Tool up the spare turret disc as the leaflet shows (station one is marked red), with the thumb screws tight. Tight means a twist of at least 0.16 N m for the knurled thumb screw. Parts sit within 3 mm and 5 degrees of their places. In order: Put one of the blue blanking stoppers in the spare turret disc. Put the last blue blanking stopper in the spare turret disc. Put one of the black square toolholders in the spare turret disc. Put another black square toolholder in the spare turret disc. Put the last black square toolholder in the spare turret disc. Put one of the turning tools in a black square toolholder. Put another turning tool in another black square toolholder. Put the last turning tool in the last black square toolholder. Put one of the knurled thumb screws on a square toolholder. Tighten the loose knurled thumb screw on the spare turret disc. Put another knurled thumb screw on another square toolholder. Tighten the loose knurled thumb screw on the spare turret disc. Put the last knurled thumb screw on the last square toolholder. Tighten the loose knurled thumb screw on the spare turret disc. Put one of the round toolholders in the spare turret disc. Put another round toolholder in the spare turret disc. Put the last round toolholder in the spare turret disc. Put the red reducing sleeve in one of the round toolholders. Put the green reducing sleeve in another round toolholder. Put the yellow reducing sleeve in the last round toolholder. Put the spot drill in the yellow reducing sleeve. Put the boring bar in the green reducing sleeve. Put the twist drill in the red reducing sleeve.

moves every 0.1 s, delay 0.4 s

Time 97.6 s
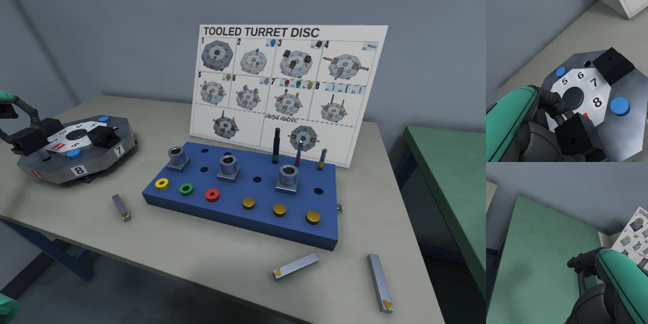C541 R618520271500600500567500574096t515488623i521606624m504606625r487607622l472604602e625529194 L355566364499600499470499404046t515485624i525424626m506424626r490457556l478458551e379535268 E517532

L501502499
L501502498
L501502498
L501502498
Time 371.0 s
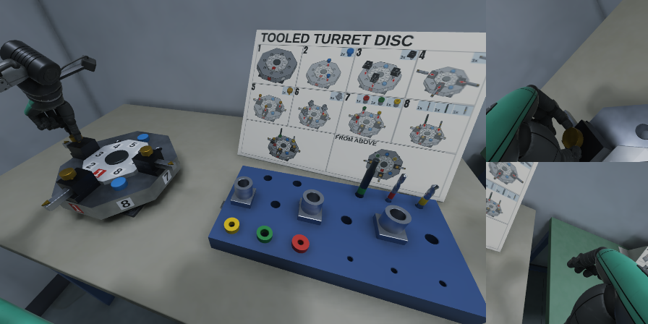C540 R619521272500600500567500574096t515488623i521606624m504606625r487607622l472604602e624530195 L381573371500600500585500447013t513474624i516437625m507456568r490458561l478459556e382534275 E517532

Lt499483498i501514497
Lt501483498i500514496
Lt497496500i503502500
Lt496499500i504499500
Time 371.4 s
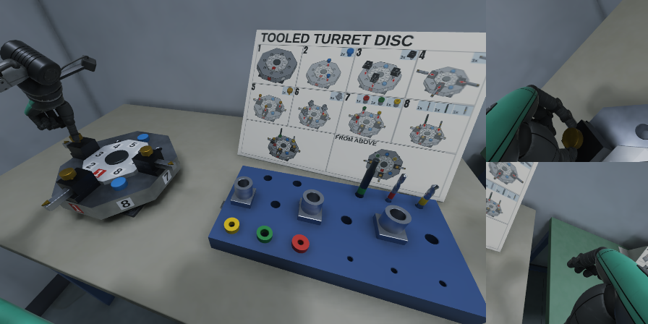C540 R619521272500600500567500574096t515488623i521606624m504606625r487607622l472604602e624530195 L381572371500600500585500447009t506472625i524439626m507456568r490458561l478459556e382534275 E517532

Lt496501500i504497500
Lt499502500i501496500
Lt506506500i495493500
Lt513507500i489492500
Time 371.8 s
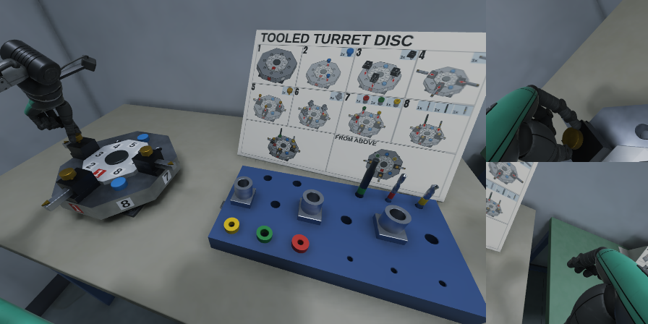C540 R619521272500600500567500574096t515488623i521606624m504606625r487607622l472604602e624530195 L381572371500600500585500447006t500469625i529442626m507456568r490458561l478459556e382534275 E517532

Lt515507500i486494500
Lt512502499i490499499
Lt506494498i495506498
Lt503487498i500512498
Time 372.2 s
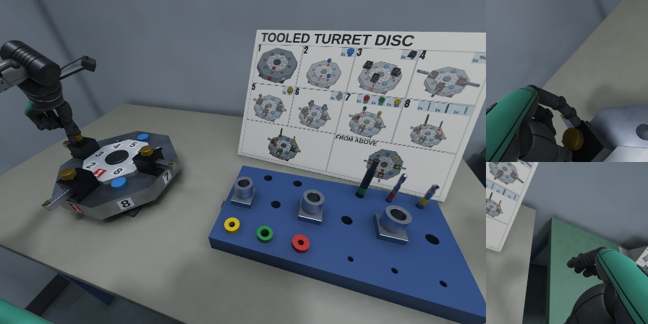C540 R619521272500600500567500574096t515488623i521606624m504606625r487607622l472604602e625530195 L381573371500600500585500447014t504474625i526435626m507456568r490458561l478459556e382534275 E517532

Lt501485497i501513497
Lt499487497i502512497
Lt498487497
Lt497486497i504512497
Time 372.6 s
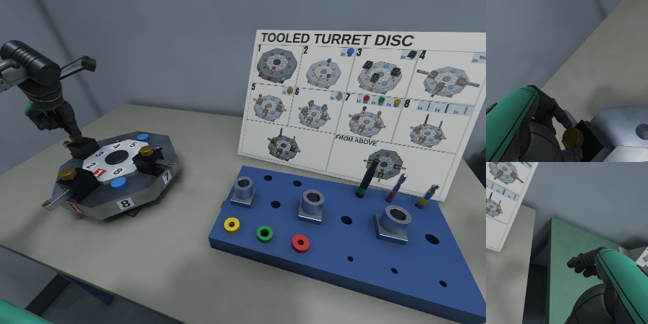C540 R619521272500600500567500574096t515488623i521606624m504606625r487607622l472604602e624530195 L381573371500600500585500447014t515475624i516436625m507456568r490458561l478459556e382534275 E517532

Lt496485497i504513497
Lt497484497i505513496
Lt497483497i503513496
Lt499483498i502514497
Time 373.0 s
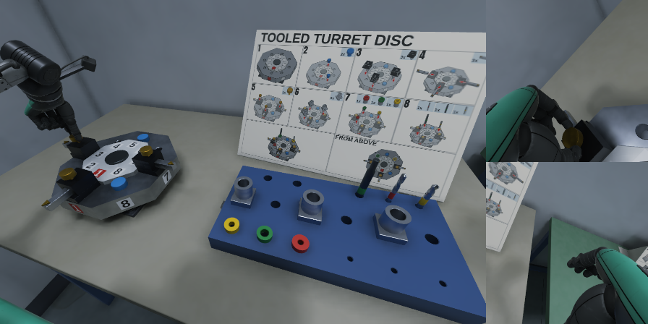C540 R619521272500600500567500574096t515488623i521606624m504606625r487607622l472604602e624530195 L381573371500600500585500447013t513474625i517437625m507456568r490458561l478459556e382534275 E517532

Lt500483498i500513497
Lt502483498i499513497
Lt496497500i504500500
Lt495500500i505498500
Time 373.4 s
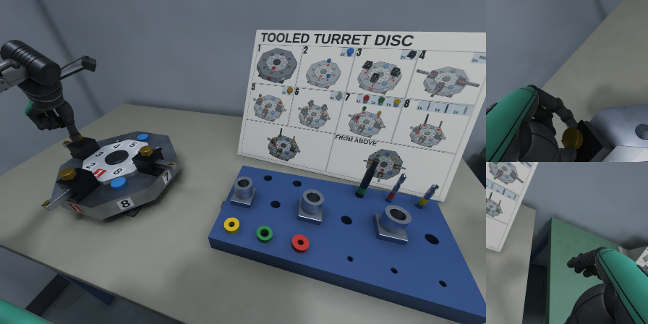C540 R619521272500600500567500574096t515488623i521606624m504606625r487607622l472604602e624530195 L381573371500600500585500447009t505471625i525440625m507456568r490458561l478459556e382534275 E517532

Lt497501500i503496500
Lt503505499i498494499
Lt511507500i491492500
Lt515508499i486493500
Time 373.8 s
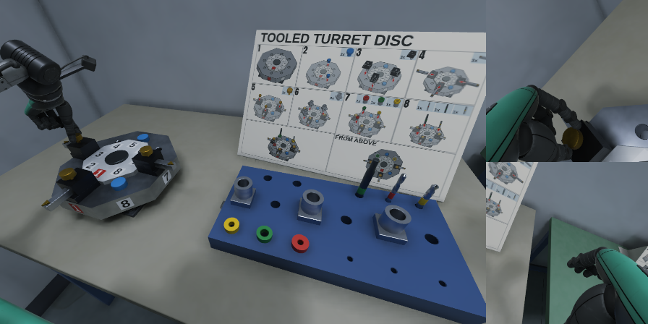C540 R619521272500600500567500574096t515488623i521606624m504606625r487607622l472604602e624530195 L381572371500600500585500447006t499469625i530442626m507456568r490458561l478459556e382534275 E517532

Lt513504499i488496500
L500500500t508497499i493503499
Lt503490498i498510498
Lt502486498i501514498
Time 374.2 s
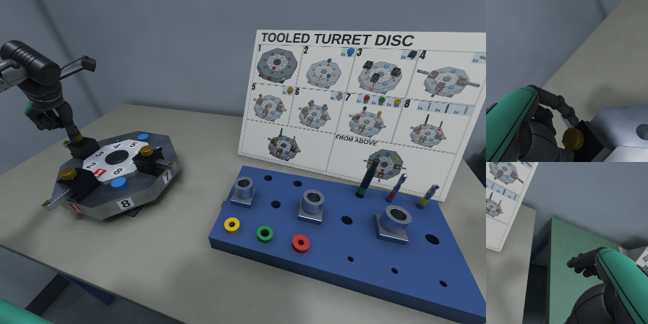C540 R619521272500600500567500574096t515488623i521606624m504606625r487607622l472604602e624530195 L381573371500600500585500447016t507475625i522433626m507456568r490458561l478459556e382534275 E517532

Lt499486498i502512498
Li503512497
Lt498486497i503512496
Lt497486497i503512496
